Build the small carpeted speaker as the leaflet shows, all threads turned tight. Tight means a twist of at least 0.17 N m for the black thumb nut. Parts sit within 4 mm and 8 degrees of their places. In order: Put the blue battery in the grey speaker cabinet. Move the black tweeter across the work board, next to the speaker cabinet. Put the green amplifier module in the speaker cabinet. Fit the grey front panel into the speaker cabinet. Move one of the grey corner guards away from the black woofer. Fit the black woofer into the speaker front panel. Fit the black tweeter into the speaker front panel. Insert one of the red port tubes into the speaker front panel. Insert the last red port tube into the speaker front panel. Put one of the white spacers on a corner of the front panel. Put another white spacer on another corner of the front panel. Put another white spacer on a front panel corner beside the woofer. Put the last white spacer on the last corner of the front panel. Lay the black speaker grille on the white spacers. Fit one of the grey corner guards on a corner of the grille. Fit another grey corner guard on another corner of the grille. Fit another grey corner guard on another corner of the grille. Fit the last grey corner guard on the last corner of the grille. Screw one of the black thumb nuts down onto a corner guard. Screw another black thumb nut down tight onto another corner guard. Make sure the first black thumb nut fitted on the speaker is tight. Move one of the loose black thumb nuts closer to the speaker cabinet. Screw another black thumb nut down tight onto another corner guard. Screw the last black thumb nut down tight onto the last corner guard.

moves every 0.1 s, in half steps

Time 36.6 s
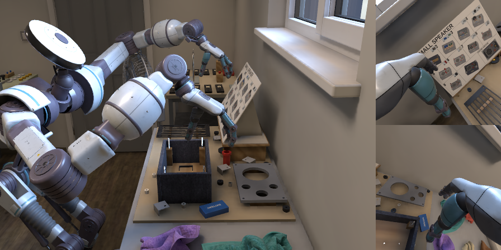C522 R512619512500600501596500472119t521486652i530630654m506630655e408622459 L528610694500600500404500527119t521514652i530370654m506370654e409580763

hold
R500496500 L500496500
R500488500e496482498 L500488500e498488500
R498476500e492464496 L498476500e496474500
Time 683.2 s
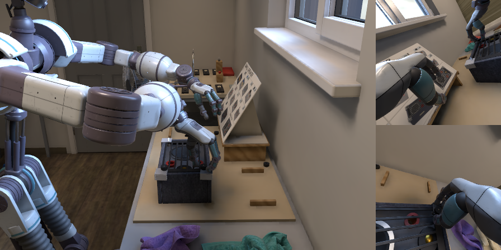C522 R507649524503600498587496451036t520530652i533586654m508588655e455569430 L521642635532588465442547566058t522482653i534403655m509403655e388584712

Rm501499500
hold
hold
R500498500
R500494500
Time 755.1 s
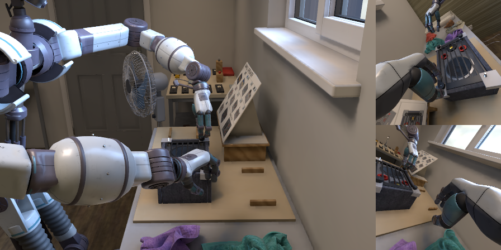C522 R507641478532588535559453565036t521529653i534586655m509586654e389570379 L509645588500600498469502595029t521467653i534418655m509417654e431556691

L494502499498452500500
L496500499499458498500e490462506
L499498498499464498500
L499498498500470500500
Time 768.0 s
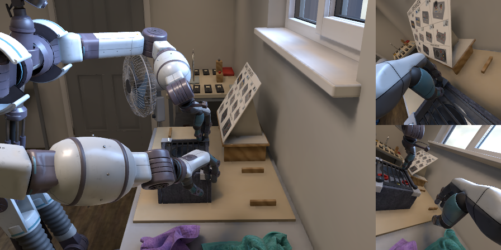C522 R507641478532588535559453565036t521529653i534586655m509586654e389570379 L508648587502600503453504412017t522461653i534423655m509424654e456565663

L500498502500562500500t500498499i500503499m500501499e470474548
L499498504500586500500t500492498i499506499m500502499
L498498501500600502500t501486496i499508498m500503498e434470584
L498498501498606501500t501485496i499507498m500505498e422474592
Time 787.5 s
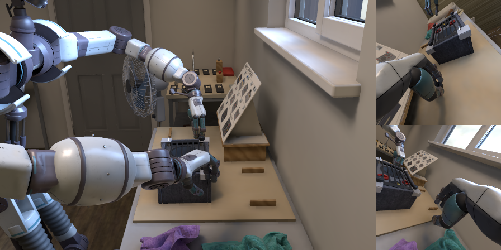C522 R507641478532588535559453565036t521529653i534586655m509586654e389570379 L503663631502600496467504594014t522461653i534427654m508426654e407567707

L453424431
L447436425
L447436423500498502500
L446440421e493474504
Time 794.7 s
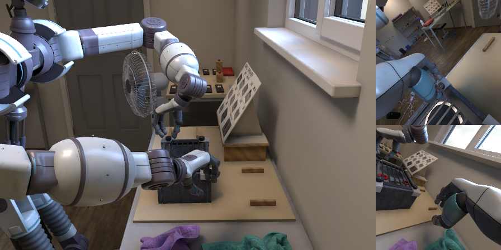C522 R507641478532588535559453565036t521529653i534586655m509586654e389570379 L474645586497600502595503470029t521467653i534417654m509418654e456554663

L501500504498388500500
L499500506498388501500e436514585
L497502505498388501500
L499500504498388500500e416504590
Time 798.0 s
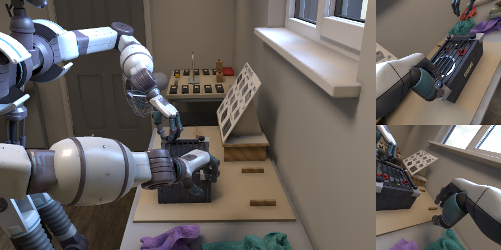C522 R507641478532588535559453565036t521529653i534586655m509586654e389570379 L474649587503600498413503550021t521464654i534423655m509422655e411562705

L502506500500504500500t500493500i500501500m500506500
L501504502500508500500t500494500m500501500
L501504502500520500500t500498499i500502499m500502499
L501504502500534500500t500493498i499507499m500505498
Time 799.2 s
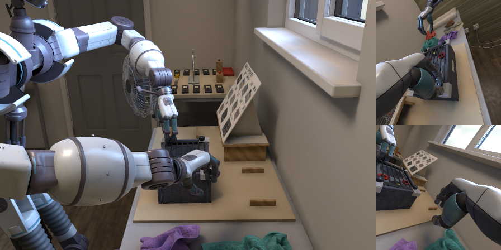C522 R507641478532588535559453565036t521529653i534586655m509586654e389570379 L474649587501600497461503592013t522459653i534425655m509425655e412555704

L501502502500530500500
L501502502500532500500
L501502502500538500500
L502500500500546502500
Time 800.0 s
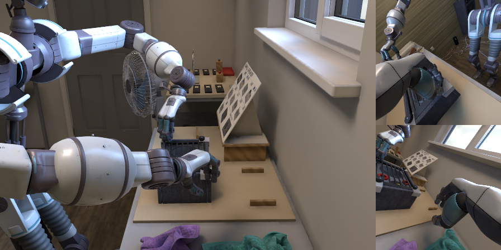C522 R507641478532588535559453565036t521529653i534586655m509586654e389570379 L474649587499600497543503590013t521459653i534425655m509425655e425559696

L501500496501612502500e598506419
L501498496501612502500
L501498496502614500500e591492407
L501498496504614501500
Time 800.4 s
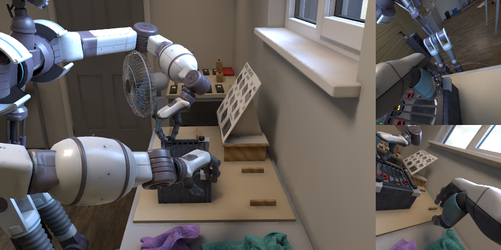C522 R507641478532588535559453565036t521529653i534586655m509586654e389570379 L474649587497600497596504529013t521459653i534426654m509425655e444560680

L501498496504614499500e575472405
L499498496504612499500e563464411
L499498498504612499500e551468420
L499500498502612499500e539476434
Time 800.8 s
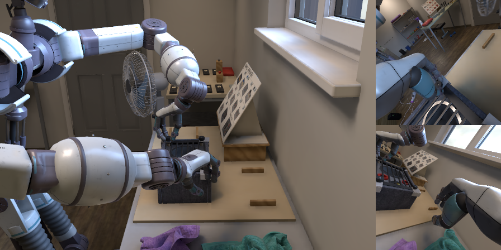C522 R507641478532588535559453565036t521529653i534586655m509586654e389570379 L474649586496600501587504450013t521459653i534426654m509425655e456555662

L499500498502600499500
L500500500502582499500
L500500500502552499500e509486480
L500500500502524499500
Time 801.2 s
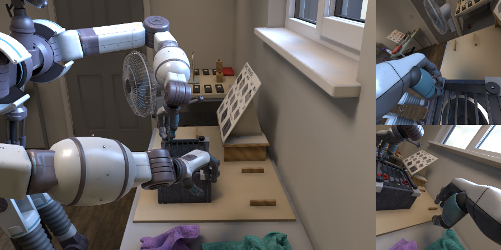C522 R507641478532588535559453565036t521529653i534586655m509586654e389570379 L474649586497600503552504415013t521459653i534426654m509425655e460552655

Lt503483495m499510496
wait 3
Lt501491498i499505499m500505498
Lt500499500i500499500m501500500
L502500500500498500500t500501500m500499500
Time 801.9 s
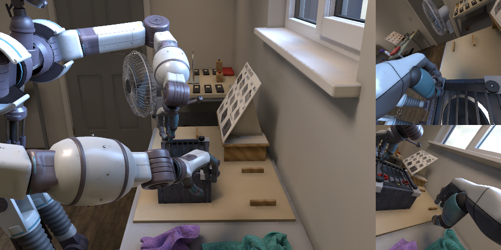C522 R507641478532588535559453565036t521529653i534586655m509586654e389570379 L474649586497600503551504414016t521461653i534425655m509425655e461552655

L502498500500496500500
L502492500500496500500t500500499i500499500m500499500
L502486500500490498500t500501500i500499500
L500482500500464498500t501505500i500495500m500495500
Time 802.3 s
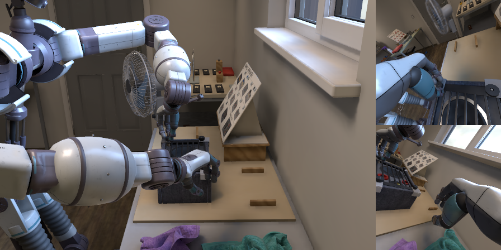C522 R507641478532588535559453565036t521529653i534586655m509586654e389570379 L474647586498600503557504418019t521462653i534423655m509422656e460551655

L500482500500436500500t501506500i500495500m500494499e488502524
L501490502498412501500t500504500e481508536
L503496503498396500500t500501500i500498500m500498499e470516552
L501500504500388500500e459520566
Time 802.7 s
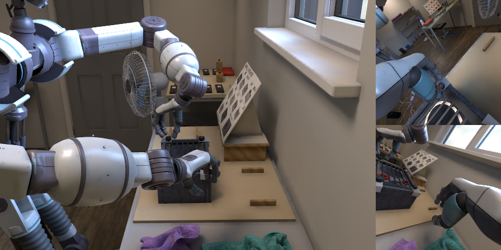C522 R507641478532588535559453565036t521529653i534586655m509586654e389570379 L475645586497600502595503470029t521467653i534418655m509417654e456553662

L499500504500386502500m500501500e448518576
L499500504498386501500e436514585
L497500503498386500500
L497500503498386500500e415506594
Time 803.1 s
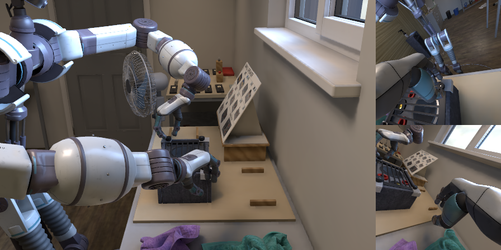C522 R507641478532588535559453565036t521529653i534586655m509586654e389570379 L474645587497600500586503550028t521467653i534418655m509418654e444556679

L497502505496386499500
L497502505496388499500e402496589
L497500503497390497500
L498498501497400497500e415486559
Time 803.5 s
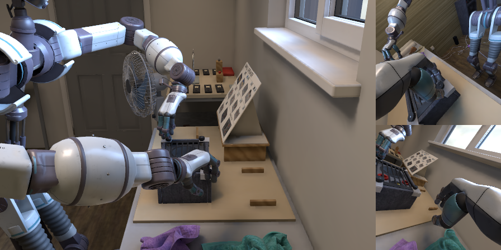C522 R507641478532588535559453565036t521529653i534586655m509586654e389570379 L474645588498600498524502597028t521467653i534418655m509418654e426555696

L496498499497414497500
L496500499497432497500
L496502499498446500500
L498500500498458500500e468506519
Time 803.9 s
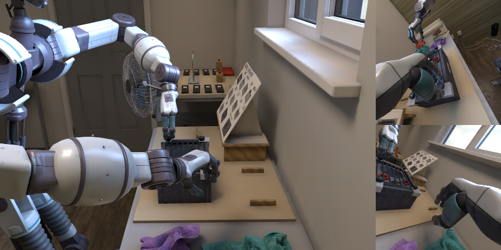C522 R507641478532588535559453565036t521529653i534586655m509586654e389570379 L474645588500600498477502597028t521467653i534418655m509418654e415551702

L500500500499464498500
L498502501499468498500
L498498500498470500500
L498500500500470500500
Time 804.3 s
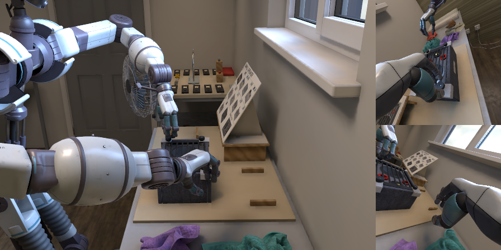C522 R507641478532588535559453565036t521529653i534586655m509586654e389570379 L474645588501600497455503589028t521467653i534418655m509418654e410553705

L498502500500470500500
L500500498500470500500
L499500498500466500500e495510503
L500506500500462498500
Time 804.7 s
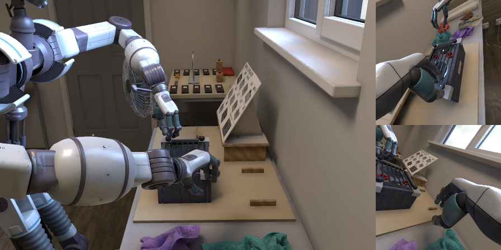C522 R507641478532588535559453565036t521529653i534586655m509586654e389570379 L474646588501600498435503576028t521467653i534418655m509418654e409555706

L498510500500458498500
L498516500500456500500
L500518498500456500500
L500516498500470498500
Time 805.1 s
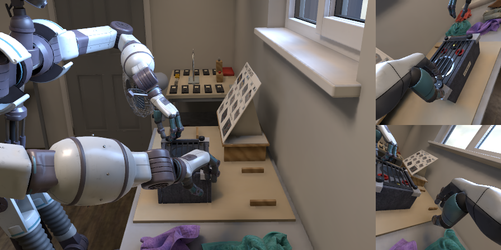C522 R507641478532588535559453565036t521529653i534586655m509586654e389570379 L474649588502600498415503552028t521467653i534418655m509418654e410561705

L500510498500486498500
hold
hold
L500506500500500500500
hold
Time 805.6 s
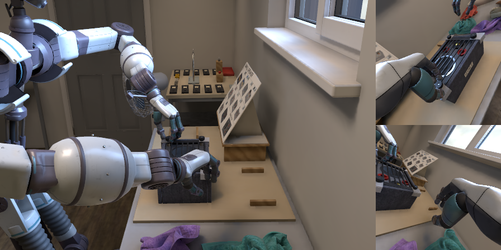C522 R507641478532588535559453565036t521529653i534586655m509586654e389570379 L474649588502600499413503549028t521467653i534418655m509418654e411562705

Lt501499500i500502500m500502500
L500504502t501495500i500505500m500505500
L500502502i500505500e500494500
L502500500500502500500i500505500m500505500
L502500499500504500500t500496500i499501500m500505500
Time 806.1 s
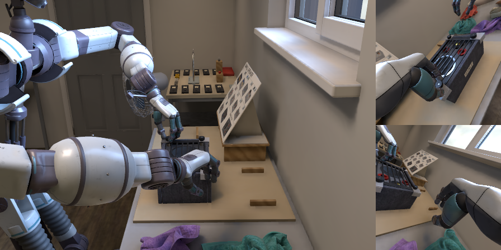C522 R507641478532588535559453565036t521529653i534586655m509586654e389570379 L474649588502600499413503549019t521462653i534422655m509423654e411561705

L500500500500506500500t500496500m500505500
L500498502500508500500t500501500i500502500m500501500
L500498502500520500500t500494498i500505498m500502498
L500500502500534500500t501489497i499508498m500505497
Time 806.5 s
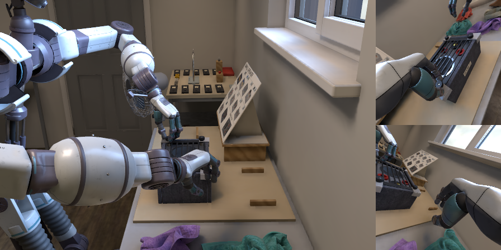C522 R507641478532588535559453565036t521529653i534586655m509586654e389570379 L474649588502600499417503556017t521462653i534423655m509425655e410560705

L500500502500542500500t501487496i499509497m499507497
L498500501498544500500t501487496i498510497
L500500500498542500500t501486496i498511497m499507497
L500498500500538502500
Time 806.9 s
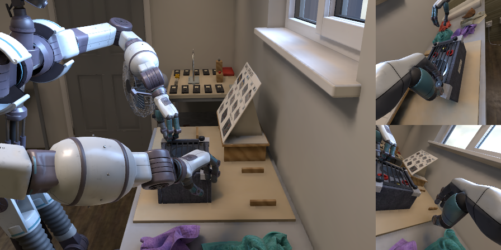C522 R507641478532588535559453565036t521529653i534586655m509586654e389570379 L474649588502600497438504579014t522459652i534423655m508426654e409556706

L500498500500534502500e510490494
L500500502500532502500
L500500502500530500500
L500500502500528500500
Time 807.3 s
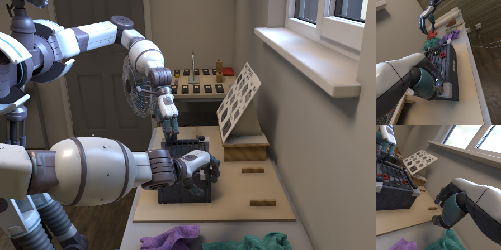C522 R507641478532588535559453565036t521529653i534586655m509586654e389570379 L474649588501600497459503591014t521459652i534423655m508427654e412554704

L500500502500530500500
L500500502501534502500
L500500502501540502500
L500500500500546500500
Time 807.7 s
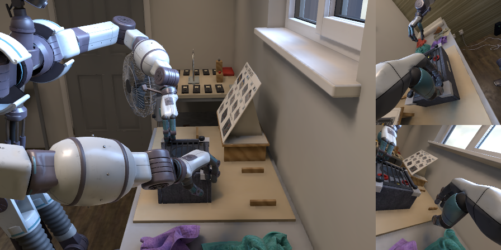C522 R507641478532588535559453565036t521529653i534586655m509586654e389570379 L474649587500600497482503598014t521459652i534423655m508426654e415555703

L500500502500560500500
L500500502501576502500e556516465
L500500500501594502500
L500500498501606502500e591510432
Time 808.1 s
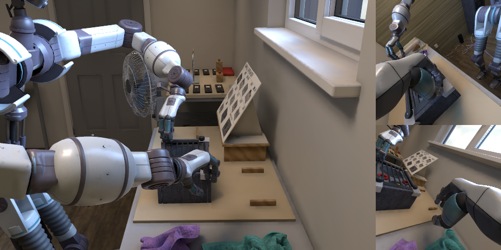C522 R507641478532588535559453565036t521529653i534586655m509586654e389570379 L474649587499600497535504594014t521459652i534423655m508426654e425559696

L500500498501612502500
L500500498502612500500e594498412
L500500500502612500500
L500500500504612501500e581486407
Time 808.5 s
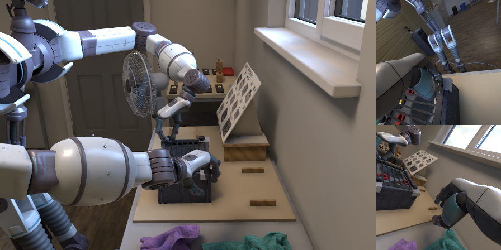C522 R507641478532588535559453565036t521529653i534586655m509586654e389570379 L474649587497600497592504539014t521459652i534423655m508426654e444560679

L500500498504612501500e572476409
L500498500502612499500e563464413
L500498500502612499500i498511496m500506498
L500500500502610499500e539474435
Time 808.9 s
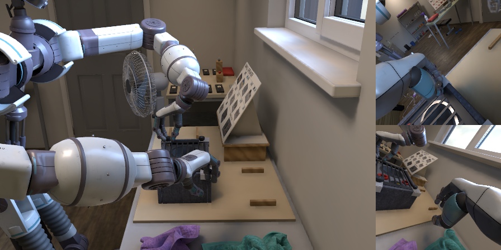C522 R507641478532588535559453565036t521529653i534586655m509586654e389570379 L474649586496600500591503459014t521459653i534424655m508426654e457555662

L500500500502598499500
L500500500502580499500
L502500500502550500500e509486482
L502500500500522500500
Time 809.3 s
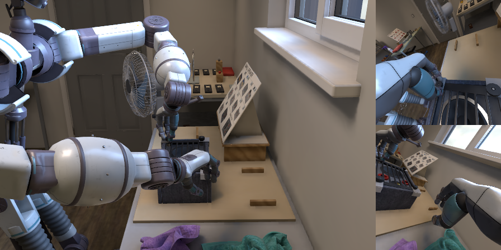C522 R507641478532588535559453565036t521529653i534586655m509586654e389570379 L474649586497600503553504415014t521459653i533424655m508427654e460552655

L502500500500506498500
hold
hold
Lt502489497i499508498m500504499
L504502501t501496499i500503499m500501499
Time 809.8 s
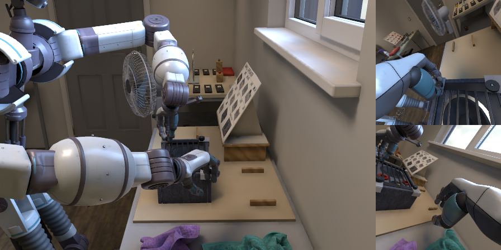C522 R507641478532588535559453565036t521529653i534586655m509586654e389570379 L474649586498600503550504414014t521459653i534424655m508427654e461551654

L504500501500496500500t500501500i500499500m500499500
L504498501500494500500
L502494500500494500500t500501500
L502488500498488500500i500499500m500500499
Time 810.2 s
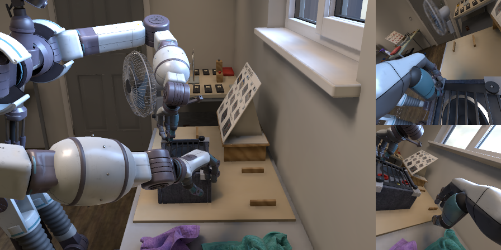C522 R507641478532588535559453565036t521529653i534586655m509586654e389570379 L474648586498600504552504415018t520462653i534422655m508424655e461551654

L502482500498462500500t501503500i500497500m500498500
L500482500500434500500t501505500i500496500m500494499e488504524
L500492502500410500500t501504500e481510534
L501498502500394500500m501496500e470516552
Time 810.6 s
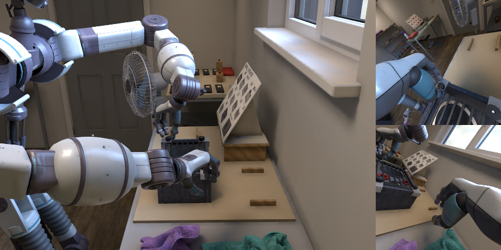C522 R507641478532588535559453565036t521529653i534586655m509586654e389570379 L474645586497600503582504443026t521466653i534419655m508419654e458551659

L503500505498386500500
L501502504498386500500e448518578
L499502504498386500500e438510584
L499500504498386500500
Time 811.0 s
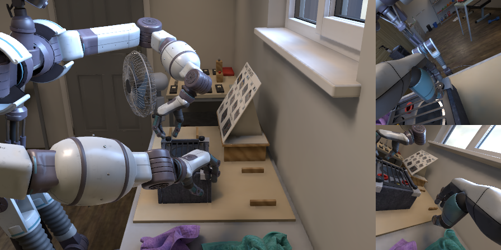C522 R507641478532588535559453565036t521529653i534586655m509586654e389570379 L475645587497600501598503522027t521466653i534418655m509418654e448554674

L497500503496386501500e415510594
L497500503496386499500
L497498503496386499500e400494586
L497500503496388499500
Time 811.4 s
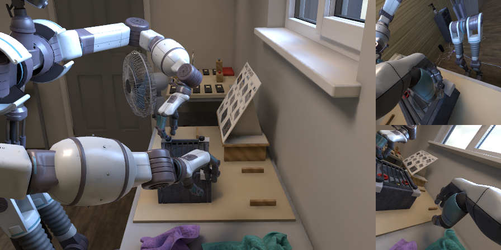C522 R507641478532588535559453565036t521529653i534586655m509586654e389570379 L474646587498600499551502586027t521466653i534418655m509418654e431555692

L498498501497400497500e412484563
L496500501497414497500
L498498500497430497500
L498498500496444499500e456502526
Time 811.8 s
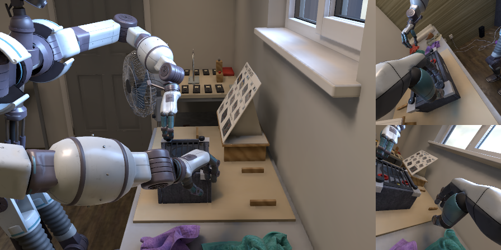C522 R507641478532588535559453565036t521529653i534586655m509586654e389570379 L474645588500600498489502599027t521466653i534418655m509418654e416551701

L498500500498456500500
L498500500498464500500
L499496498499470498500
L498500500499472498500
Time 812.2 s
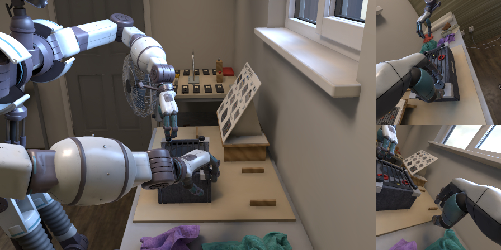C522 R507641478532588535559453565036t521529653i534586655m509586654e389570379 L474645588500600497462503592027t521466653i534418655m509418654e412551704

L498500500500472498500
L498500500500470500500
L500500500500468500500
L498502500500466500500
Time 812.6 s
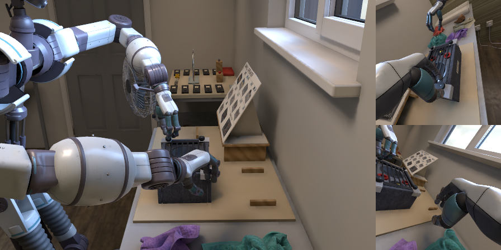C522 R507641478532588535559453565036t521529653i534586655m509586654e389570379 L474645588501600498443503582027t521466653i534418655m509418654e409554706

L498504500500462500500
L499508498500458500500e502522500
L500516498500454498500e511522497
L500518498500456498500
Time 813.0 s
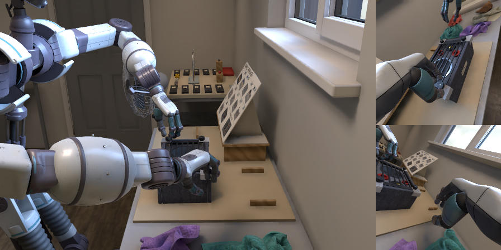C522 R507641478532588535559453565036t521529653i534586655m509586654e389570379 L474647588502600498421502561027t521466653i534418655m509418654e410558706

L500514498499470498500
L500508498500486498500
L498506500500496500500
hold
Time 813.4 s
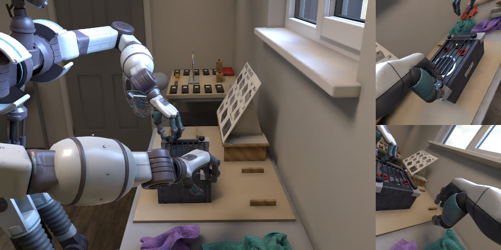C522 R507641478532588535559453565036t521529653i534586655m509586654e389570379 L474649588503600498413503549027t521466653i534418655m509418654e411561705

Lt501501501
L500502500
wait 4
Lt501502500
hold
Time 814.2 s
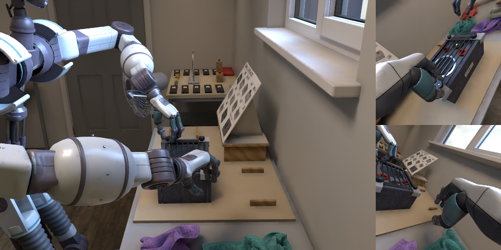C522 R507641478532588535559453565036t521529653i534586655m509586654e389570379 L474649588503600498413503549028t521466653i534418655m509418654e411561705

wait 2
Lt500498500i500504499m500503500
L500500500t500496500i500506499m500504500
L500500502500502500500i500506500m500505500
L500500500500504500500t500496500m500505500
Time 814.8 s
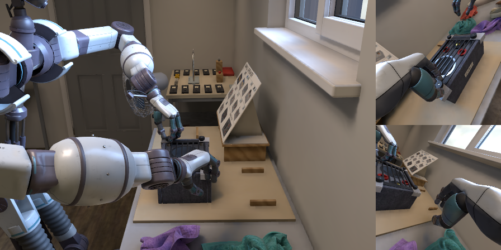C522 R507641478532588535559453565036t521529653i534586655m509586654e389570379 L474649588503600498413503549021t521463653i534422655m509422654e411561705

L500500500500506500500t500497500i500498500m500505500
L500500502500508500500t500496500m500505500
L500500502500520500500t500501500m500505500
L500500500500534500500t500498499i499504499m500501499
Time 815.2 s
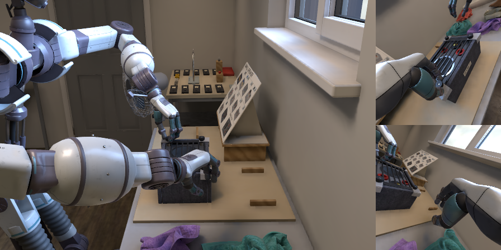C522 R507641478532588535559453565036t521529653i534586655m509586654e389570379 L474649588503600498418503556017t522461653i534421655m509426655e410560705

L500500500500544500500t500491498i499507499m500503498
L500500500500544502500t501485496i499509498m499505497
L500500502500540502500
L500500500500536500500t501486496i499509498m499507497
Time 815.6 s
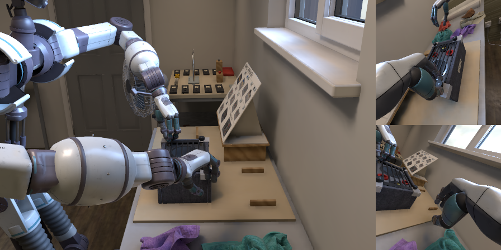C522 R507641478532588535559453565036t521529653i534586655m509586654e389570379 L474649588502600497439503579014t521459653i534423655m508427654e410555705

L500500500500534500500t502486495i498509497m500507497e507492496
L500500500500530500500t501491497i499506498m500504498
L500500500500528500500
L500498500500528500500
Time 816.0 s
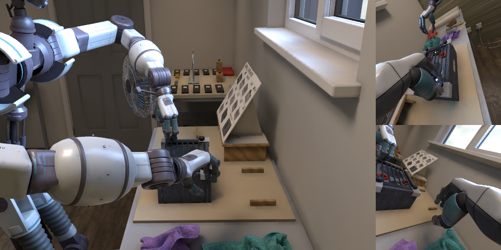C522 R507641478532588535559453565036t521529653i534586655m509586654e389570379 L474649588502600497458504591014t521459652i534423654m508427654e412554704

L500500502500530502500
L500500502501532502500
L500500500502538500500t501490497i498507498
L500500500500546500500t501491497
